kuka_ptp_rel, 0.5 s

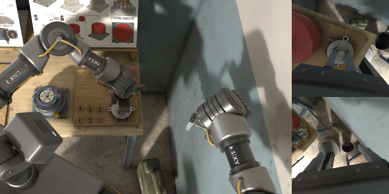R joints -16 140 35 117 -72 46 147, 402 -374 341, 0 0 -100, 0 -100 0, 110. L joints 106 -12 -121 88 -56 16 -44, 480 -51 34, 1 0 -100, -82 -57 -1, 27. Torso joints 651. Camera 18 -257 1210, 43 11 -90, 44 -89 10

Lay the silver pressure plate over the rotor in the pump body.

R: PTP_REL {A1 -0.03, A2 -0.02, A3 -0.06, A4 -0.07, A5 -0.01, A6 -0.02, A7 -0.10}
L: PTP_REL {A1 6.39, A2 11.72, A3 2.43, A4 19.15, A5 -0.54, A6 -3.32, A7 4.94}
L: GRIP(0.3)
